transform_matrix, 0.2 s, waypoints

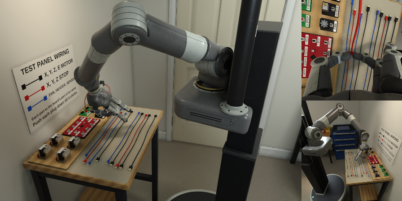R 543 88 83, 1 -40 -92, -94 -32 13, 2, tips 0 -14 158, 30 104 173, 0 12 160, -30 94 177. Base. Camera -155 898 694, 43 -78 -45, -88 -48 -1
matrix: 0.344 -0.939 0.014 0.543 -0.859 -0.321 -0.399 0.088 0.379 0.125 -0.917 0.083; gripper: 0.002; thumb: 0.000 -0.014 0.158; index: 0.030 0.104 0.173; middle: 0.000 0.012 0.160; ring: -0.030 0.094 0.177
base: 0.000 0.000 0.000

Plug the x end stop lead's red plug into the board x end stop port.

matrix: 0.248 -0.967 0.051 0.565 -0.837 -0.240 -0.492 0.089 0.489 0.079 -0.869 0.083; gripper: 0.000; thumb: 0.000 -0.002 0.151; index: 0.030 0.109 0.170; middle: 0.000 -0.007 0.148
base: 0.001 0.000 0.000
